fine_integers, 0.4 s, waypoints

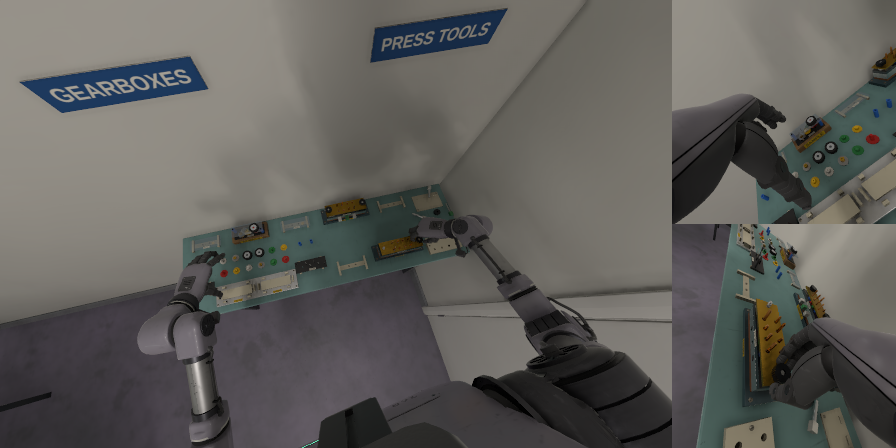R 350 -418 81, 0 -1 -100, 63 78 -1, 27, tips 15 25 124, 22 68 125, 5 68 125, -11 40 66, -27 38 60. L 435 276 231, 21 -9 -97, -94 24 -23, 96, tips 15 12 123, 26 -105 124, 5 -106 125, -16 -106 122, -40 -102 103. Base. Camera 212 -19 933, 34 -13 -93, -35 -94 0
34952,-41840,8136,10473,29541,-200,2739,1508,2542,12389,2236,6804,12526,500,6758,12530,-1129,3984,6581,-2704,3759,5954,43529,27576,23117,-18450,23836,-3040,9600,1502,1199,12308,2592,-10543,12444,500,-10619,12530,-1612,-10636,12167,-3972,-10202,10318,0,0,0

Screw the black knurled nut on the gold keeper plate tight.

35090,-41727,8270,8343,30331,47,745,1555,3528,12172,2171,6154,12398,500,6140,12334,-1133,3984,6436,-2704,3759,5754,43567,27592,23123,-18450,23839,-3043,9600,1500,1194,12310,2592,-10540,12445,500,-10616,12531,-1612,-10635,12167,-3972,-10201,10319,-5,5,0
